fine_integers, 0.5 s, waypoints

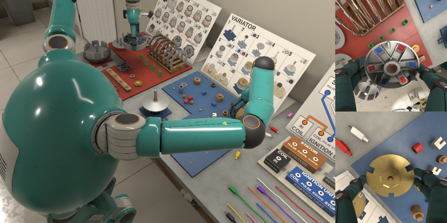R 607 -254 888, 0 0 -100, -88 47 0, 98, tips 0 -60 145, 12 55 147, -12 54 147. L 418 277 1028, 0 0 -100, -55 -83 0, 101, tips 0 61 145, 12 -56 146, -12 -56 147. Base. Camera -118 -645 1644, 44 55 -71, 80 -60 4
60747,-25435,88814,16185,-26894,-37,9750,0,-6011,14538,1152,5456,14661,-1151,5443,14652,41782,27681,102846,30079,-9042,-67,10071,0,6143,14522,1151,-5643,14647,-1151,-5634,14662,0,0,0

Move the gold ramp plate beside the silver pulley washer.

60749,-25407,89369,16066,-26968,-29,7955,0,-4977,14666,1152,4628,14704,-1152,4577,14697,41771,27665,102970,30078,-9042,-65,8572,0,3568,14567,1151,-3479,14650,-1151,-3570,14667,-9,11,0
